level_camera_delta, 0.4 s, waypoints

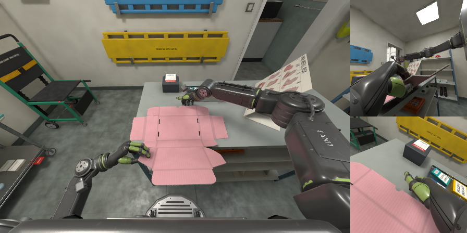R 61 504 506, -26 95 -17, -19 13 97, 0, tips 64 95 79, 23 80 105, 5 84 111, -13 79 106, -32 68 91. L -112 449 182, 93 37 -5, -33 75 -57, 0, tips 16 -43 123, 23 -56 124, 7 -56 124, -10 -43 56, -22 -41 51. Base. Head 0 49. Camera 1389, 0 75 66, 100 0 0

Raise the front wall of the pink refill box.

R507524472500499500500t501500500i500500500m500500500r500500500l500500500 L500494504494500500501t501487494i499504499m499507497r500500500l501501501 B499500500
